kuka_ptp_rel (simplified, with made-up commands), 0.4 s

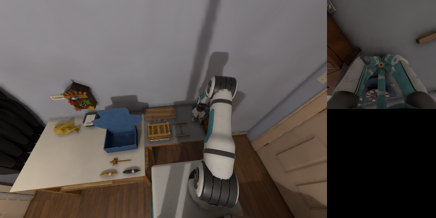R joints 19 64 86 0 30 -31, 602 -186 896, 0 0 -100, 98 21 0, 13, tips 0 -15 147, 14 -5 147, 8 11 146, -9 12 147, -14 -5 147. Torso joints 889. Base. Camera 19 177 1829, 62 -7 -78, -11 -99 0

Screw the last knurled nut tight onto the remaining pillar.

PTP_REL {A1 0.00, A2 -0.74, A3 0.59, A4 0.46, A5 0.23, A6 -0.89}
GRIP(0.0)
SET_index({index_x 0.3, index_y 0.1, index_z -1.1})
SET_middle({middle_x -1.0, middle_y -1.2, middle_z -0.7})
SET_ring({ring_x 0.4, ring_y -0.5, ring_z -1.0})
SET_little({little_x 0.3, little_y 0.2, little_z 0.0})
